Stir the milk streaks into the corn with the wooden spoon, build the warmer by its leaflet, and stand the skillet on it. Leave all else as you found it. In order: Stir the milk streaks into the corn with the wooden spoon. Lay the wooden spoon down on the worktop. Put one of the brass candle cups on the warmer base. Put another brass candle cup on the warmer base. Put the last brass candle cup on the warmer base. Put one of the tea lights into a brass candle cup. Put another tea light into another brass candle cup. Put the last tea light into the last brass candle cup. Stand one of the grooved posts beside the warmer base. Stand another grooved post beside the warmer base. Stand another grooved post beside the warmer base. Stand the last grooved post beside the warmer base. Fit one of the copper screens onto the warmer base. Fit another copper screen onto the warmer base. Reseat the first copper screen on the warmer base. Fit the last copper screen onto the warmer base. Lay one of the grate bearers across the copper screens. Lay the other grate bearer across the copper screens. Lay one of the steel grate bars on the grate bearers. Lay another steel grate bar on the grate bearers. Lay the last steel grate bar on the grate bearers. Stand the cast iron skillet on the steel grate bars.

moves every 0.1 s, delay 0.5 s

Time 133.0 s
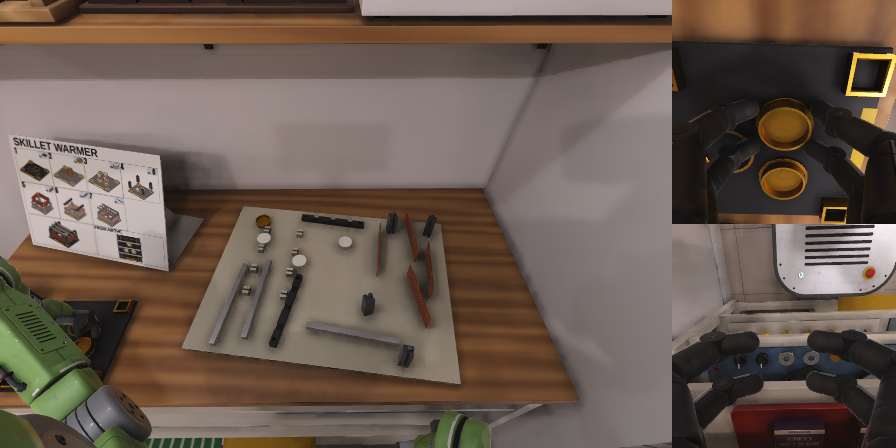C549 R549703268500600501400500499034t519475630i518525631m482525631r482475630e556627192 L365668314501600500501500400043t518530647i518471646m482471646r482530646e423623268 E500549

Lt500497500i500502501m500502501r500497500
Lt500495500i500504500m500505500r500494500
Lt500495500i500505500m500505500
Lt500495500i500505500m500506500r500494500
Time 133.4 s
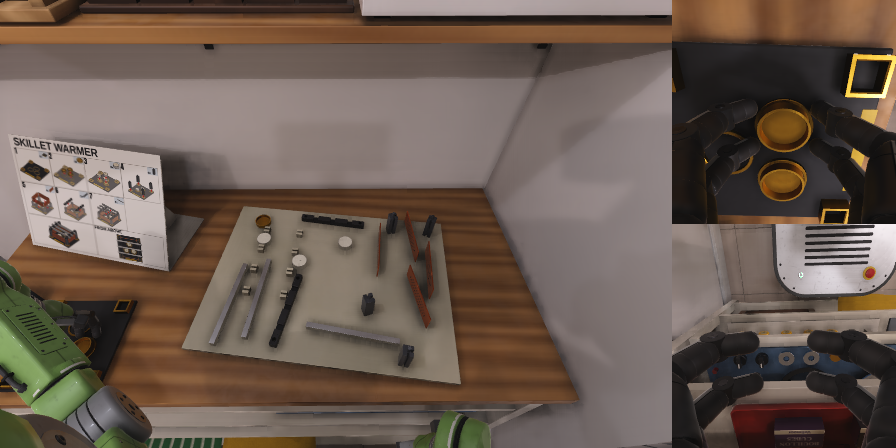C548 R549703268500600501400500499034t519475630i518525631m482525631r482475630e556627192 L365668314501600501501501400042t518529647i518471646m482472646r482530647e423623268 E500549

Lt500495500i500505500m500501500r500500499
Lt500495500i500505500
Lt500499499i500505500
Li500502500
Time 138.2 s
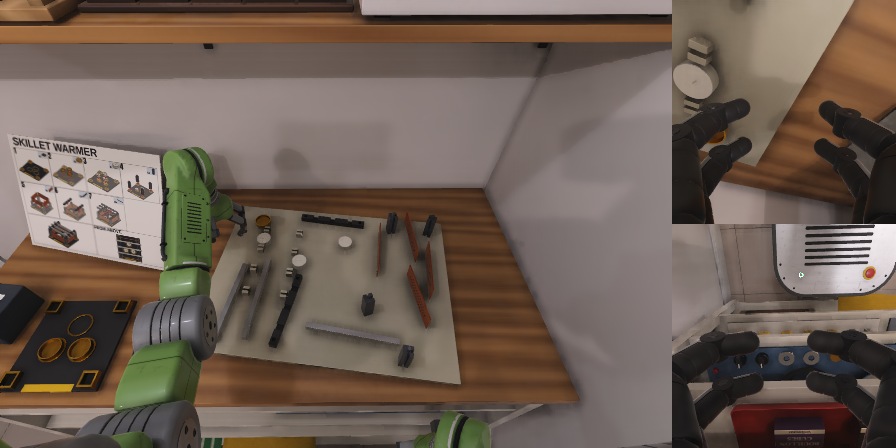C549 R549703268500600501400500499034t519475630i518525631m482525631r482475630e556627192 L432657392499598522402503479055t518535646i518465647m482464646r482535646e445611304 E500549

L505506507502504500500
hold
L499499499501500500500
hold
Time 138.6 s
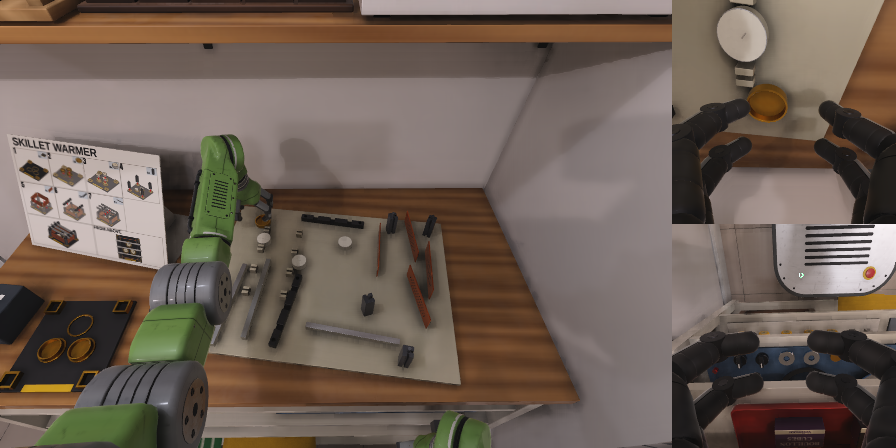C549 R549703268500600501400500499034t519475630i518525631m482525631r482475630e556627192 L446659407503596527400501507055t518535646i518465647m482464646r482535646e449603314 E500549

L500501499
L499510498501500500500
L499518498
L499515498
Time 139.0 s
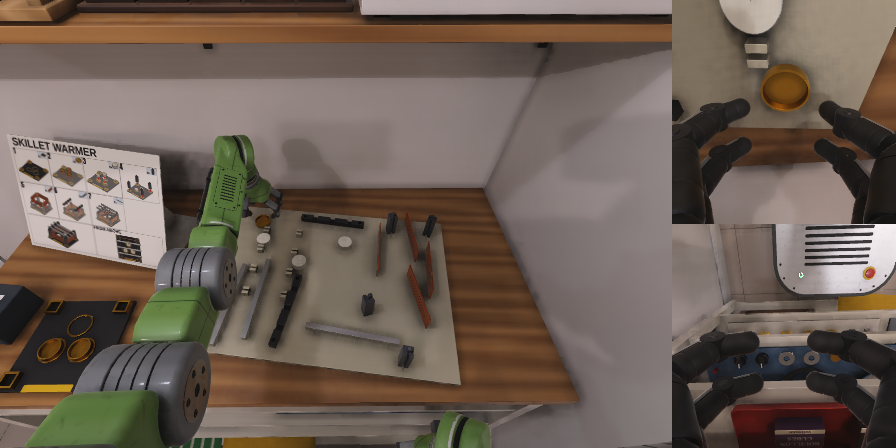C549 R549703268500600501400500499034t519475630i518525631m482525631r482475630e556627192 L448661410504596529401500512055t518535646i518465647m482464646r482535646e449602315 E500549

L500506499
hold
hold
hold
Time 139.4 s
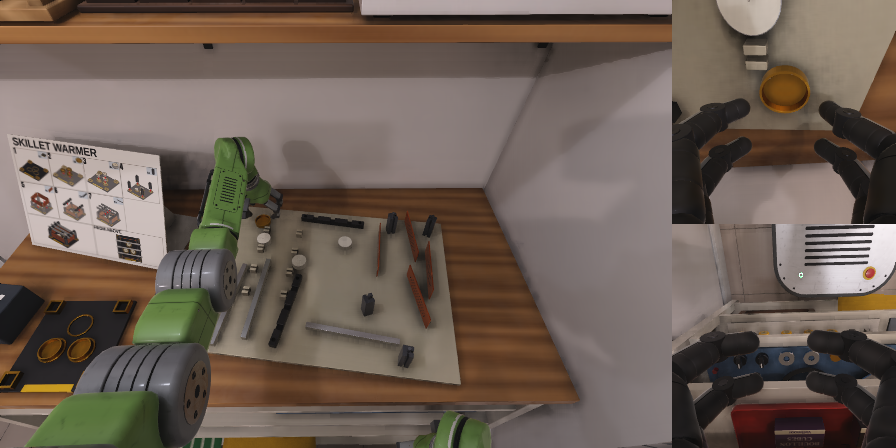C549 R549703268500600501400500499034t519475630i518525631m482525631r482475630e556627192 L448664410503596529401500512055t518535646i518465647m482464646r482535646e449604315 E500549

Lt500497500i500502500m500503500r500497500
Lt500492500i500508500m500508500r500492500
Lt500488500i500512500m500512500r500488500
Lt500488500m500512500r500488500
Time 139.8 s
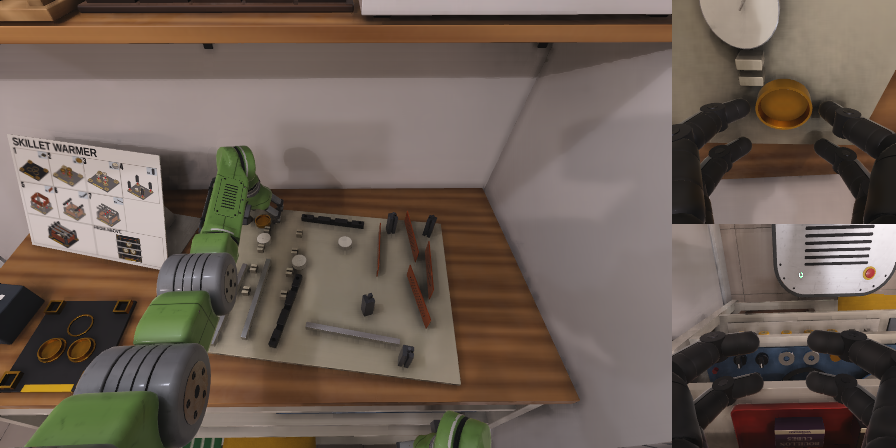C549 R549703268500600501400500499034t519475630i518525631m482525631r482475630e556627192 L448667410504595530401500512055t518535646i518465646m482464646r482535646e449604315 E500549

Lt500499500i500501500m500501500r500499500
L499501499t500497498i500507498m500503498r500496498
Lt500492497i500514496m500508497r500491497
Lt500489497i500518496m500513496r500487496
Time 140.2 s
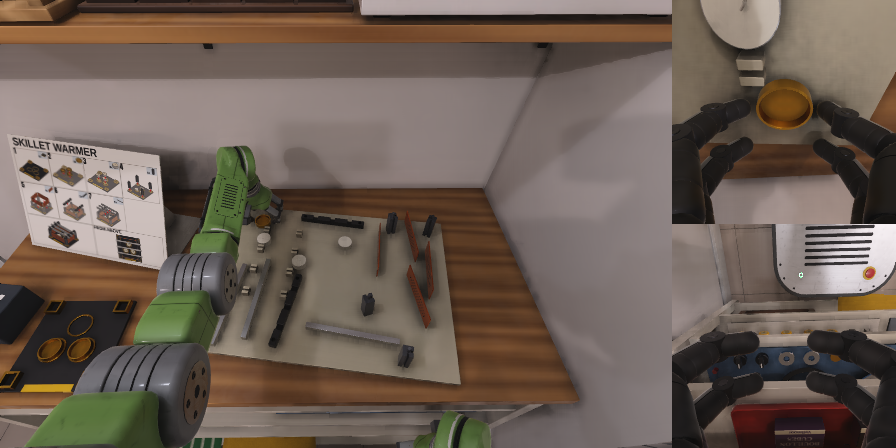C549 R549703268500600501400500499034t519475630i518525631m482525631r482475630e556627192 L448667410504595530401500512047t518530647i518467646m482468646r482531647e449604315 E500549

hold
Lt500487497i500519496m500508498r500492498
hold
hold
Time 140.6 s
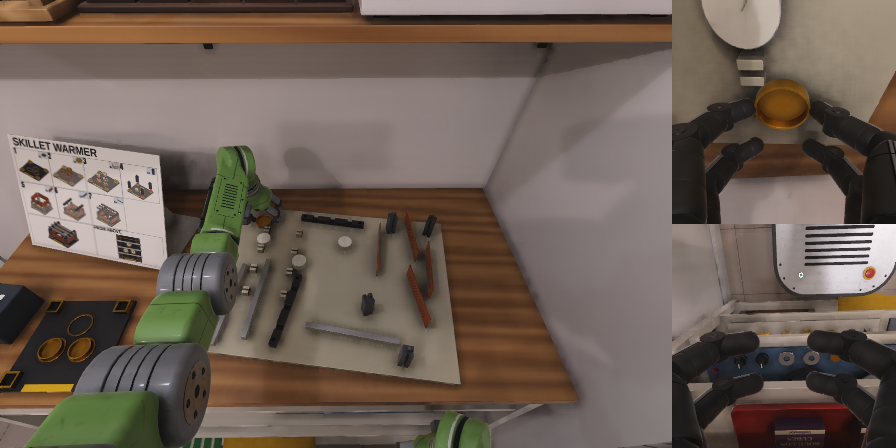C549 R549703268500600501400500499034t519475630i518525631m482525631r482475630e556627192 L448667410504595529401500512041t518527646i518470646m482476645r482523646e449604315 E500549

hold
L497486497i500518496m500499501r500501501
L492472493500499500500t500490497i500516496m500497501r500503501
L483461486500497500500t500492498i500513497m500495502r500506502
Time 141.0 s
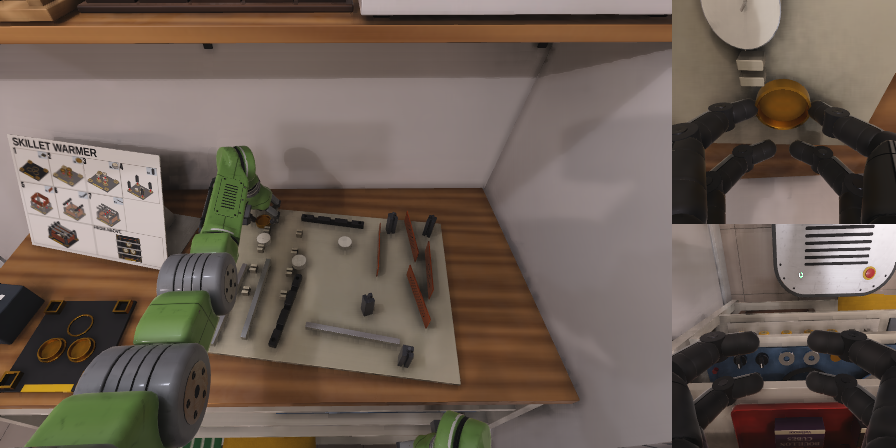C549 R549703268500600501400500499034t519475630i518525631m482525631r482475630e556627192 L448667410504595530401500512039t518526646i518471646m482488642r482511642e449604315 E500549

L475459477499497500500t500491498
L469460472499496500500t500492498m500496501
Re500501502 L466464470499496500500i500512498e486497484
L462472468498496500500r500502501
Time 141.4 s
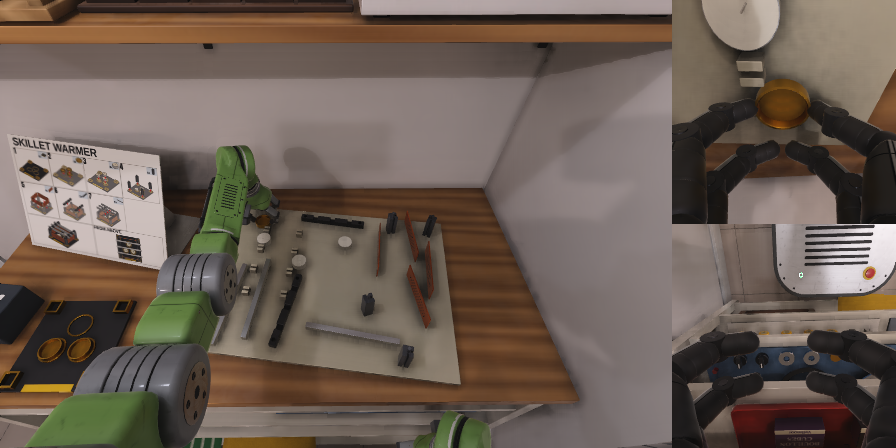C549 R549703268500600500400500499034t519475630i518525631m482525631r482475630e556627192 L447663409504595530401500512039t518526647i518471647m482489642r482510642e449604313 E500549

L460479466498495501500t500492498
L458488464498494501500i500511497m500499501
L457495463498495500500t500493498r500501500
L456498463497495500500
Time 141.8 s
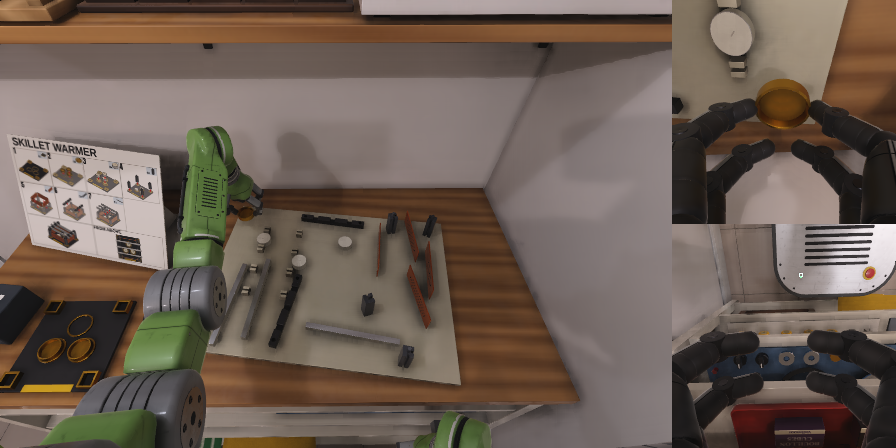C549 R549703268500600501400500499034t519475630i518525631m482525631r482475630e556627192 L437647400502595530400500507039t518526647i518471647m482484644r482515644e444606306 E500549

L456498463497494500500
L456499463498494500500
L457499462498495500500
L457499462498495500500
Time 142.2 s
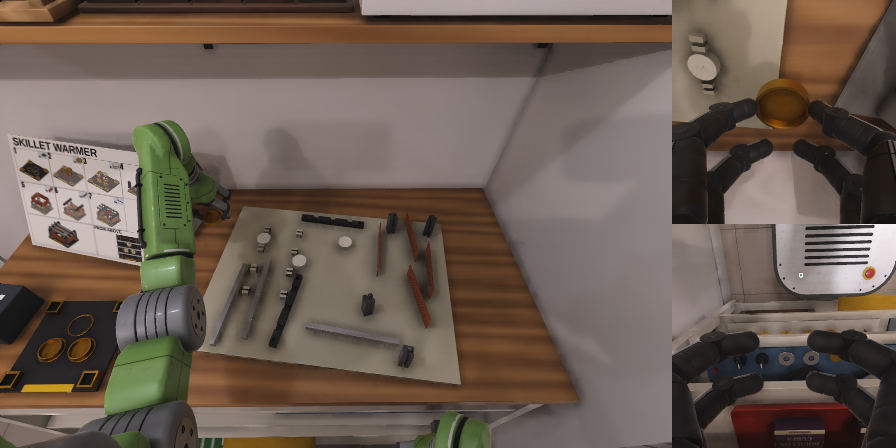C549 R549703268500600501400500499034t519475630i518525631m482525631r482475630e556627192 L419640385500596528400500500039t518526647i518471647m482483644r482516645e437608297 E500549

L457498463498495500500
L456498463498494500500
L457500463498494500500
L459506463498495500500
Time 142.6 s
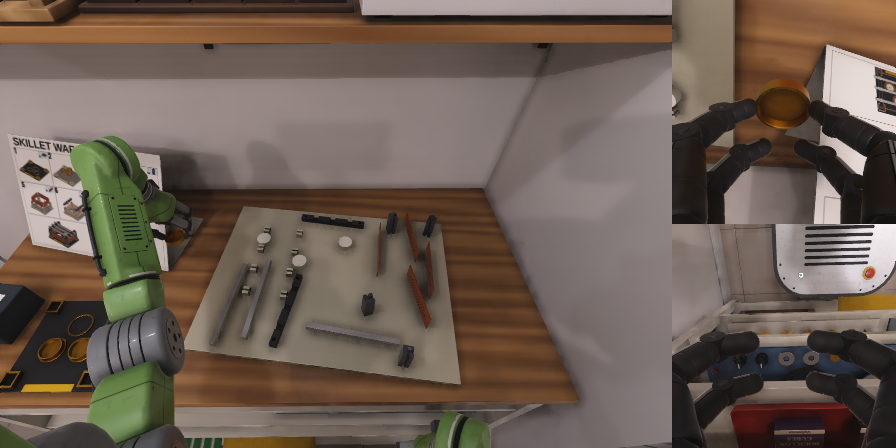C549 R549703268500600501400500499034t519475630i518525631m482525631r482475630e556627192 L401640370498597526400500492040t518527647i518471647m482482645r482517645e431610288 E500549

L460513464498495501500
L462521467499495501500
L465529470499496500500
L470535473499496500500
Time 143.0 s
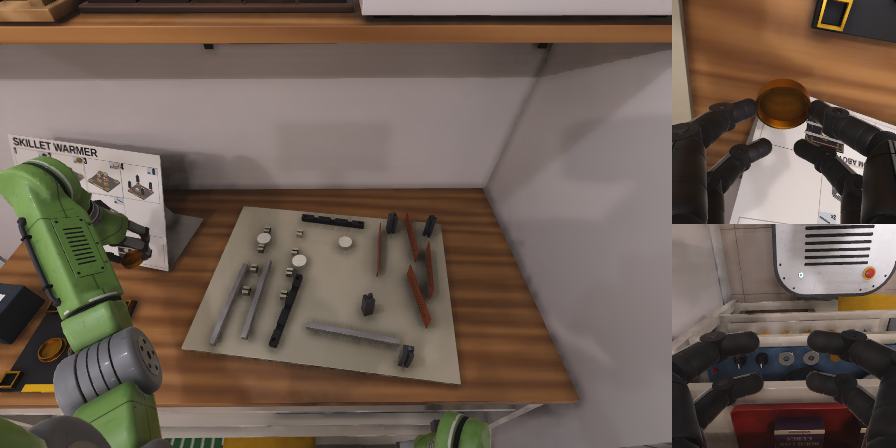C549 R549703268500600501400500499034t519475630i518525631m482525631r482475630e556627192 L382640354497597524401501484040t518527647i518471647m482482645r482517645e424610281 E500549

L475537478499496501500
L484532486
L493523493
L499512497
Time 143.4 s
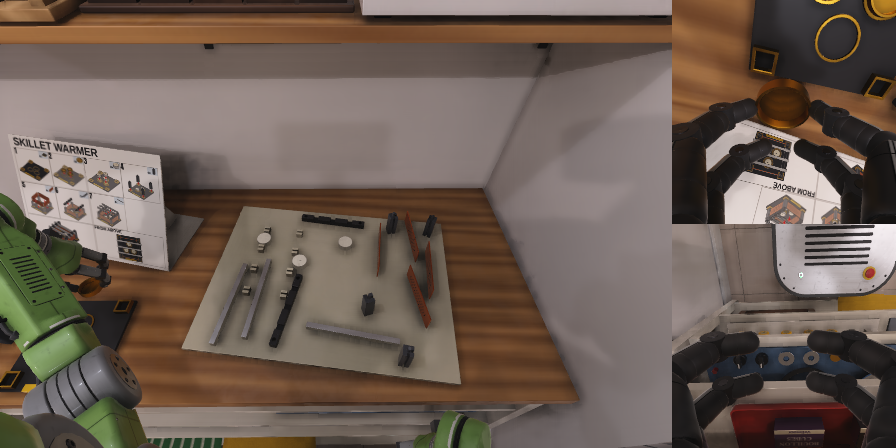C549 R549703268500600501400500499034t519475630i518525631m482525631r482475630e556627192 L365648339495598522403501477040t518527647i518471647m482482645r482517645e419614275 E500549

hold
hold
hold
L501500501499500500500
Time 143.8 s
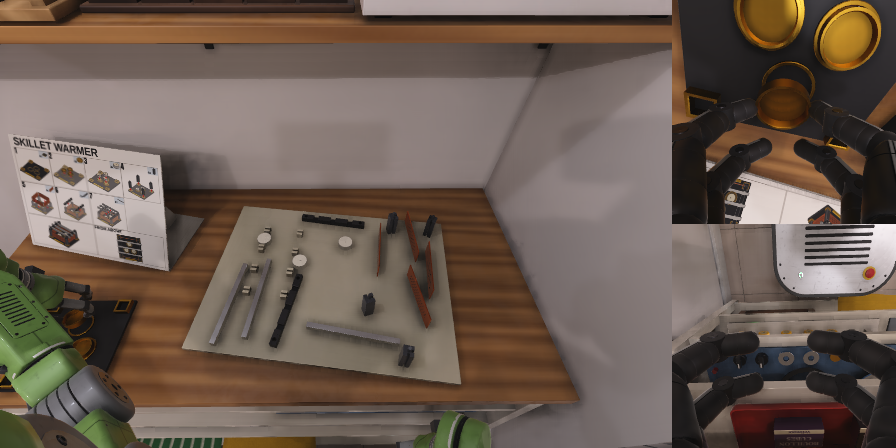C549 R550703268500600501400500499034t519475630i518525631m482525631r482475630e556627192 L355663331495598520404501473040t518527647i518471647m482482645r482517645e418619272 E500549

L501502502497500499500
L501503502
L501503501
hold
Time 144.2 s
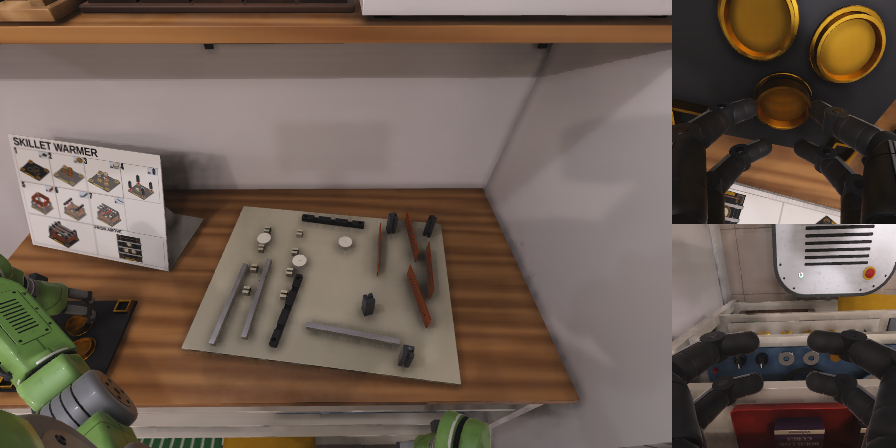C549 R549703268500600501400500499034t519475630i518525631m482525631r482475630e556627192 L355665331494598520404500473040t518527647i518471647m482482645r482517645e418620272 E500549

L501499501501500501500
L501498499506500502500e505504492
L502499497511500503500t500494499i500508499
L502499497t500498500i500503500
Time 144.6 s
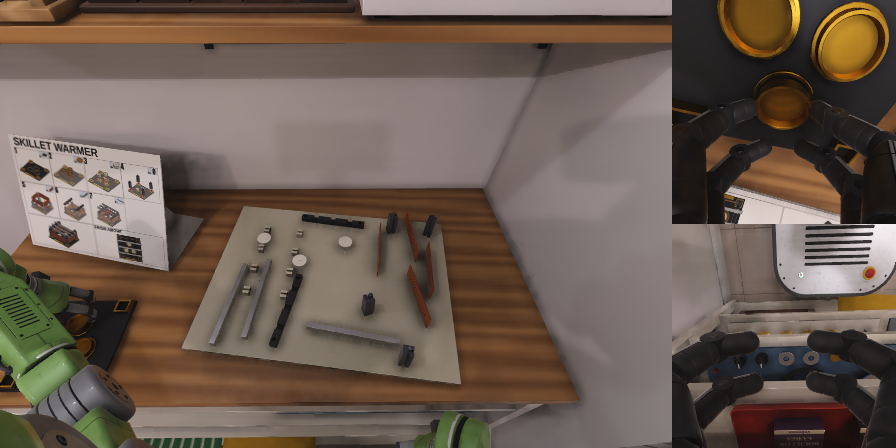C549 R550703268500600501400500499034t519475630i518525631m482525631r482475630e556627192 L355666332495598518404500473040t518527647i518471647m482482645r482517645e417619273 E500549

L501499499503500501500t500501500i500499500m500499500
Lt500501500i500499500m500498500r500502500
Lt500502499i500498499m500497500r500503500
Lt500502500i500498500m500497500r500504500
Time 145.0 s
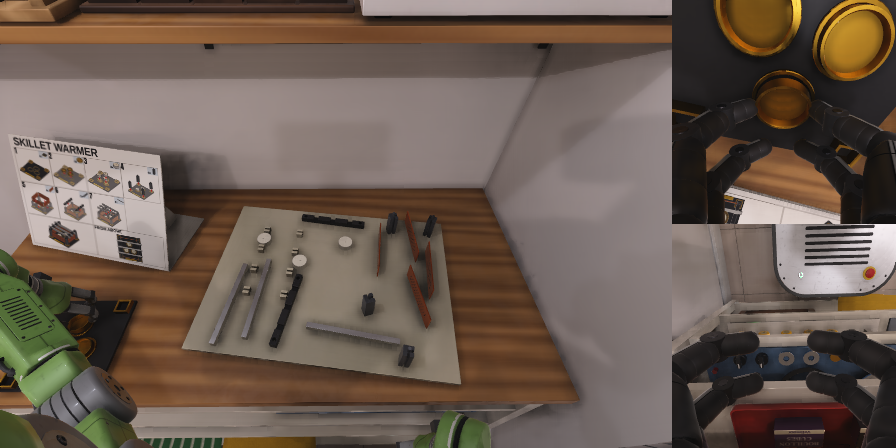C549 R550703268500600501400500499034t519475630i518525631m482525631r482475630e556627192 L355667332493597523404500473040t518527647i518471647m482482645r482517645e420622270 E500549

Lt500505500i500495500m500492501r500508501
Lt500507500i500493500m500487501r500514501
Lt500505500i500495500m500487502r500513502
L501499499i500499500m500491501r500510501
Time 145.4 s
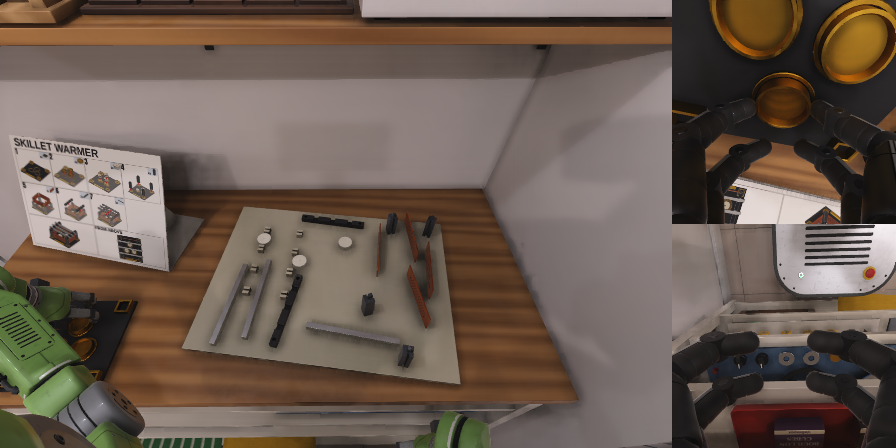C549 R550703268500600501400500499034t519475630i518525631m482525631r482475630e556627192 L355667332492596528404500473043t518528647i518469647m482481645r482518645e420623269 E500549

hold
Lm500498500
hold
hold
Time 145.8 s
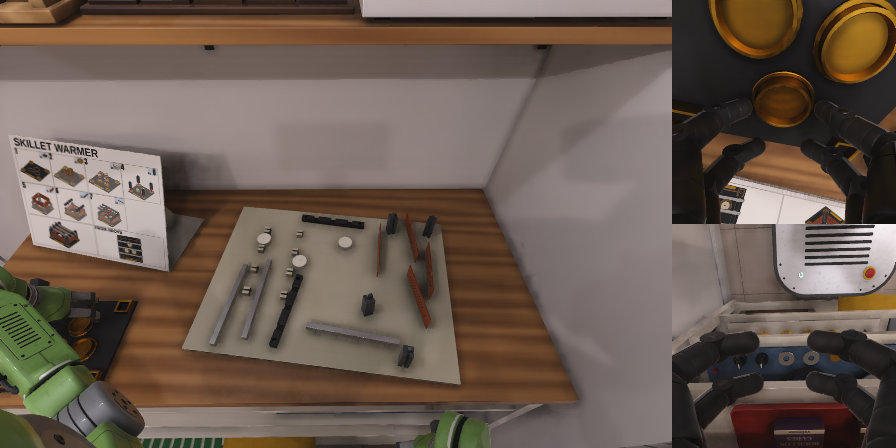C549 R550703268500600501400500499034t519475630i518525631m482525631r482475630e556627192 L355667332492596528404500473054t518534647i518464647m482471646r482528646e420623269 E500549

L503488500t500494500i500506500m500505500r500495500
L507477501500501500500i500510500
L517476505499504500500t500494500i500505500m500505500
L529483510498507499500t500495500i500506500m500505500r500495500
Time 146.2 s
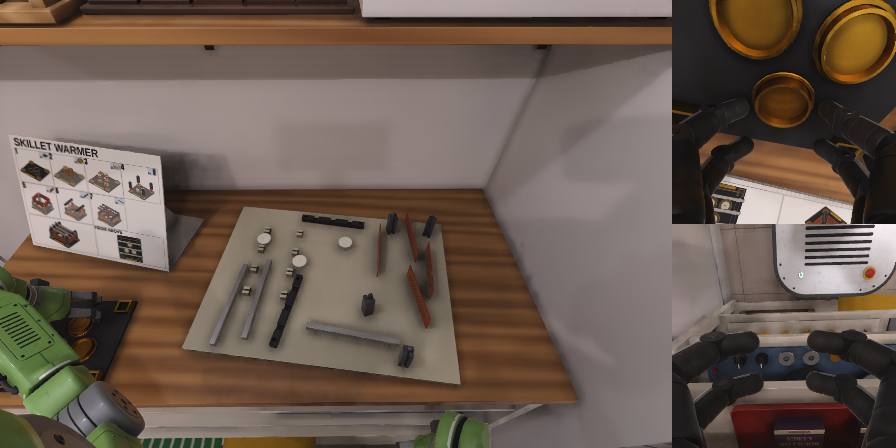C549 R550703268500600501400500499034t519475630i518525631m482525631r482475630e556627192 L355667332492596528404500473056t518535647i518464647m482465647r482535646e420623269 E500549

L540491514498510499500m500505500r500495500
L548497517497512500500t500497499i500504499m500503499r500497499
L551499518497512500500t500493498i500510497m500509498r500492498
L551499518497512499500t500499500i500501500m500501500r500499500
